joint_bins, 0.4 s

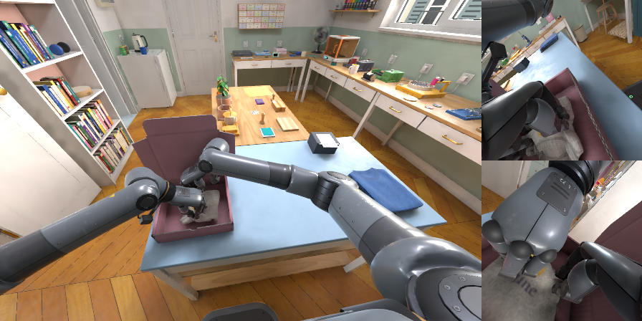R joints 58 26 -61 91 74 -59 -19, 540 111 49, 0 0 -100, 9 100 0, 6, tips 17 28 124, 24 49 125, 6 51 125, -13 47 121. L joints 28 65 -43 129 80 -58 -23, 438 101 51, -1 0 -100, -16 99 0, 0, tips 14 -36 124, 24 -48 124, 6 -53 125, -13 -48 121. Torso joints 579. Base. Head -9 43. Camera 132 -12 579, 72 -11 -68, -15 -99 0

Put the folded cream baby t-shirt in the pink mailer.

126 125 126 124 126 131 126 0 128 128 128 128 128 128 128 128 128 128 128 128 125 127 126 125 126 131 124 0 128 128 128 128 128 128 128 128 128 128 128 128 128 128 128 128 128 128
